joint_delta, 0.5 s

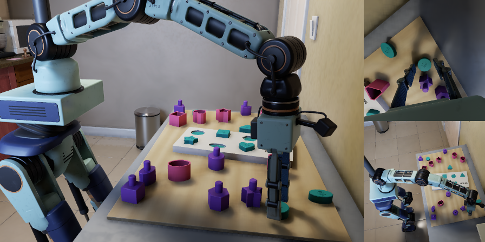R joints 22 68 -8 43 8 65 -11, 670 -295 900, 7 -2 -100, -29 -96 0, 58. Torso joints 399. Base. Camera 592 -857 1251, -19 93 -33, 98 20 -1

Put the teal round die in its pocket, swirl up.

R498498499505499495501474 B500500500
